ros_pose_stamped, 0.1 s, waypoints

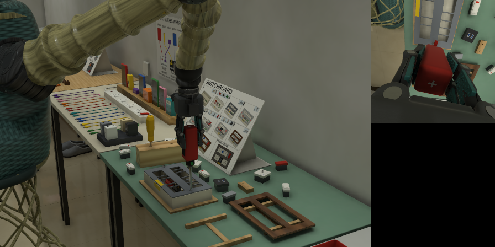R 518 -326 226, 0 0 -100, 93 -36 0, 42. Base. Camera -431 -1473 789, 60 73 -32, 77 -64 -2
pose: {position: {x: 0.5176, y: -0.3263, z: 0.2260}, orientation: {x: 0.824, y: 0.566, z: 0.001, w: 0.002}}
gripper: {position: 0.0416}
base: {forward: 0.0000, left: 0.0000, turn_left: 0.000}

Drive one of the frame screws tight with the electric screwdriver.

pose: {position: {x: 0.5185, y: -0.3265, z: 0.2238}, orientation: {x: 0.825, y: 0.566, z: -0.001, w: 0.000}}
gripper: {position: 0.0308}
base: {forward: -0.0001, left: 0.0000, turn_left: -0.001}
